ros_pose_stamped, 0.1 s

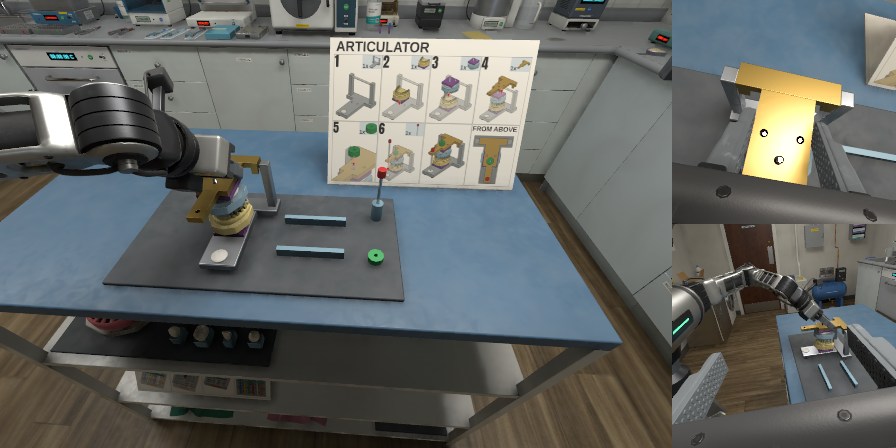R 317 -224 341, 6 100 -7, 99 -6 12, 110. L 497 239 140, 70 2 -72, 2 -100 -1, 51. Base. Camera 119 7 416, 70 7 -71, 10 -100 0
right_pose: {position: {x: 0.3167, y: -0.2236, z: 0.3413}, orientation: {x: -0.502, y: -0.532, z: -0.526, w: 0.435}}
right_gripper: {position: 0.1100}
left_pose: {position: {x: 0.4973, y: 0.2385, z: 0.1401}, orientation: {x: -0.927, y: -0.008, z: -0.376, w: 0.009}}
left_gripper: {position: 0.0514}
base: {forward: 0.0000, left: 0.0000, turn_left: 0.000}

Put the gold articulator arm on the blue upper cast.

right_pose: {position: {x: 0.3181, y: -0.2225, z: 0.3411}, orientation: {x: -0.502, y: -0.532, z: -0.525, w: 0.435}}
left_pose: {position: {x: 0.5006, y: 0.2412, z: 0.1361}, orientation: {x: -0.927, y: -0.010, z: -0.374, w: 0.014}}
left_gripper: {position: 0.0414}
base: {forward: 0.0001, left: 0.0000, turn_left: 0.000}
